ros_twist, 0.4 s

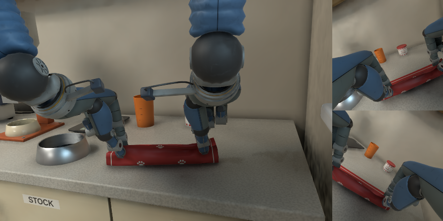R 740 -208 944, 30 4 -95, 92 26 30, 0, tips 27 63 199, 31 86 201, 11 72 101, -19 69 90. L 677 -1 943, 34 -15 -93, -92 -26 -30, 0, tips 26 -61 199, 31 -85 201, 11 -71 105, -18 -68 93. Camera 111 -353 1189, 91 35 -24, 34 -94 -6

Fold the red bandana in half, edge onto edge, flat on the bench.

right_twist: {linear: {x: -0.049, y: -0.014, z: -0.050}, angular: {x: 0.00, y: 0.00, z: 0.00}}
right_gripper: {position: 0.000}
right_thumb: {thumb_x: 0.000, thumb_y: 0.000, thumb_z: 0.000}
right_index: {index_x: 0.000, index_y: 0.000, index_z: 0.000}
right_middle: {middle_x: 0.000, middle_y: 0.000, middle_z: 0.000}
right_ring: {ring_x: 0.000, ring_y: 0.000, ring_z: 0.000}
left_twist: {linear: {x: -0.046, y: -0.013, z: -0.052}, angular: {x: 0.00, y: 0.00, z: 0.00}}
left_gripper: {position: 0.000}
left_thumb: {thumb_x: 0.000, thumb_y: 0.000, thumb_z: 0.000}
left_index: {index_x: 0.000, index_y: 0.000, index_z: 0.000}
left_middle: {middle_x: 0.000, middle_y: 0.000, middle_z: 0.000}
left_ring: {ring_x: 0.000, ring_y: 0.000, ring_z: 0.000}
